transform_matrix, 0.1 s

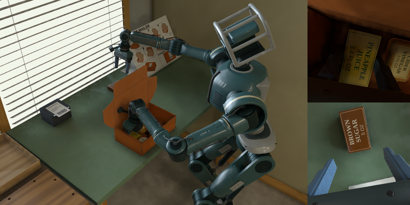R 606 -451 114, 15 15 -98, 72 -69 1, 82. L 535 39 24, 17 -14 -97, -64 -77 0, 51. Base. Camera 447 1305 1165, -2 -80 -60, -100 2 0
right matrix: 0.675 0.722 0.154 0.606 0.706 -0.692 0.151 -0.451 0.215 0.007 -0.977 0.114; gripper: 0.082
left matrix: 0.746 -0.643 0.173 0.535 -0.627 -0.766 -0.143 0.039 0.224 -0.002 -0.974 0.024; gripper: 0.051
base: 0.000 0.000 0.000

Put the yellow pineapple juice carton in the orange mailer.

right matrix: 0.675 0.722 0.154 0.606 0.706 -0.692 0.151 -0.452 0.215 0.006 -0.977 0.113
left matrix: 0.747 -0.643 0.171 0.535 -0.627 -0.766 -0.142 0.039 0.223 -0.001 -0.975 0.024; gripper: 0.062
